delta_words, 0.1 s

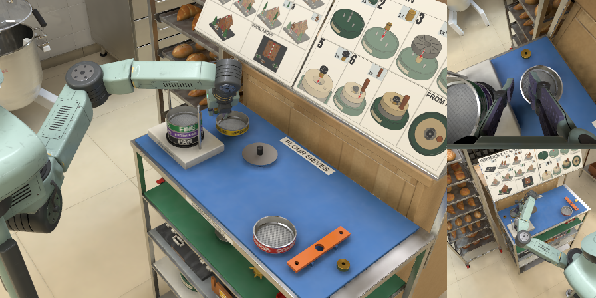R -16 873 1268, -12 82 56, 98 1 20, 28. Camera 962, 0 63 78, 100 0 0

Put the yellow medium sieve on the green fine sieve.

R left 1 down 4 away 2 tipaway 0
